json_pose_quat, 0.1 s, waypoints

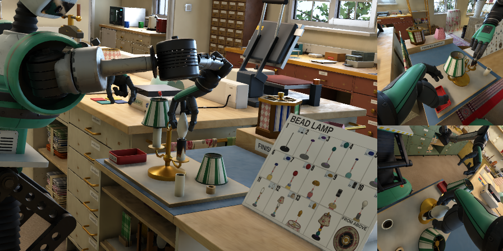R 506 -74 194, 0 -2 -100, -39 92 -2, 40, tips 14 19 124, 24 74 125, 6 74 125, -10 41 63, -22 40 57. L 428 199 226, -10 -57 -82, -98 18 0, 45, tips 15 -17 124, 24 -77 125, 6 -77 125, -10 -40 66, -22 -39 60. Base. Camera -374 -1483 572, 52 82 -22, 85 -53 6
{"right": {"position": [0.506, -0.074, 0.194], "rotation": [0.002, 0.201, -0.980, 0.009], "gripper": 0.040, "thumb": [0.014, 0.019, 0.124], "index": [0.024, 0.074, 0.125], "middle": [0.006, 0.074, 0.125], "ring": [-0.010, 0.041, 0.063], "little": [-0.022, 0.040, 0.057]}, "left": {"position": [0.428, 0.199, 0.226], "rotation": [0.232, 0.609, -0.733, 0.194], "gripper": 0.045, "thumb": [0.015, -0.017, 0.124], "index": [0.024, -0.077, 0.125], "middle": [0.006, -0.077, 0.125], "ring": [-0.010, -0.040, 0.066], "little": [-0.022, -0.039, 0.060]}, "base": [0.000, 0.000, 0.000]}

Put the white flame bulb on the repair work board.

{"right": {"position": [0.506, -0.074, 0.195], "rotation": [-0.003, 0.040, -0.999, 0.003], "thumb": [0.014, 0.020, 0.124], "index": [0.023, 0.074, 0.125], "middle": [0.007, 0.074, 0.125], "ring": [-0.010, 0.041, 0.064], "little": [-0.022, 0.040, 0.058]}, "left": {"little": [-0.021, -0.039, 0.060]}, "base": [0.000, -0.001, -0.001]}
